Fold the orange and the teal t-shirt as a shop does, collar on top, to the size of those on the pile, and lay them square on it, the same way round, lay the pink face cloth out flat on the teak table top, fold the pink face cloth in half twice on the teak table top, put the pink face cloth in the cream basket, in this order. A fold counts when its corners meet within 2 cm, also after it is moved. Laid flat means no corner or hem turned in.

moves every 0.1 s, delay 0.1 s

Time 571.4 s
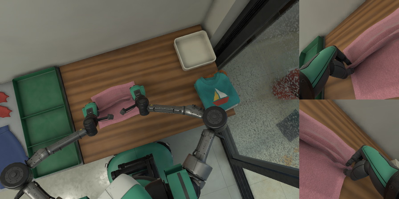C581 R483786303499600502464498593003t514529624i517549625m506544563r490542556l478541551e570707262 L428786281500600501536501407000t514466625i517449625m506456566r490460559l479460553e376705207

Lm500499498
Rr500501500 Lm500499498r499499499l500499499
hold
Lr500498499
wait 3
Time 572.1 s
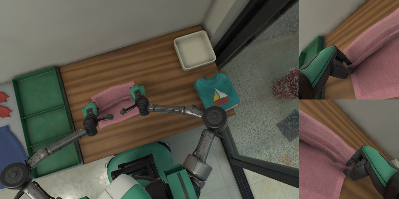C581 R483786303499600502464498593003t514529624i517549625m506545563r490543556l478541551e570707262 L428786281500600501536501407000t514466625i517449626m506455563r490457556l478458551e376705207

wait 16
R500497501501500501500 L499498500501500501500
R500492502502500501500 L499493501502500501500
R499487503502500501500 L498488502502500501500
R499483503503500501500 L498484502503500501500
R499480504503500501500 L499481502503500502500
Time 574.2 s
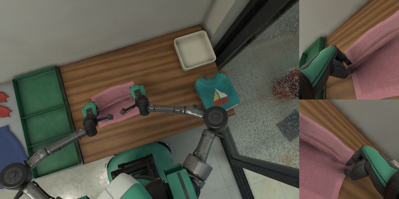C581 R482783303498600504464496593003t514529624i517549625m506545563r490543556l478541551e571707261 L428784282499600503536503407000t514466625i517449626m506455563r490457556l478458551e375704207

R499479504503500501500 L499479503504500502500
R498479505504500501500 L498478505505500502500e499489497
R497479506505500502500 L498479506505500502500
R497477508507500503500 L498478507507500503500
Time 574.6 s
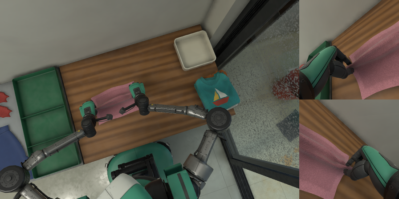C581 R482775305497600508464491593003t514529624i517549625m506545563r490543556l478541551e573704260 L427775283497600509536509407000t514466625i517448626m506455563r490457556l478458551e374701205

R497476509509500504500e505493497 L497476509509500503500
R497476510510500504500 L496476510510500504500
R496478510511500504500 L496478510510500504500
R496482509511500504500 L496484508510500504500
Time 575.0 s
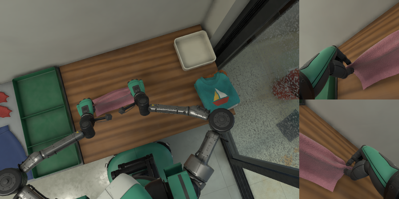C581 R480766309492598520465479591002t514530624i517550625m506545563r490543556l478541551e574702259 L426766287492598520536521409000t514465625i517448626m506455563r490457556l478458551e374698204

R497488506510500504500 L497489507510500504500e499498499
R498494504510500504500 L498495504510500504500e501500501
R499498503510500504500 L499498502510500504500
R500499501509500504500 L499499501509500504500
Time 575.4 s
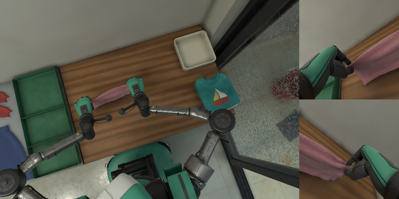C581 R479760312487593533466464587002t514530624i517550625m506545563r490543556l478541551e575703259 L424761291487593533534535413000t514465625i517448626m506455563r490457556l478458551e374697204

R500500500508500503500t502516496 L500500501508500503500
R500500500507500503500 L500500500507500503500
R500500500507500503500 L500500500507500502500
R500500499506500502500 L500500499506500502500
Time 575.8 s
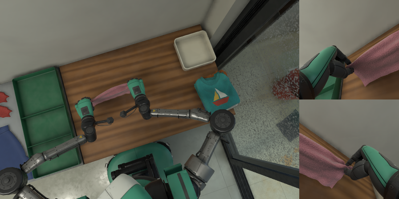C581 R479760313483588544468453582001t514531624i517551625m506545563r490543556l478541551e576706258 L424760292483588544532547418000t514465625i517448626m506455563r490457556l478458551e374699204

R500500499505499502500 L500500499505500502500
hold
hold
hold
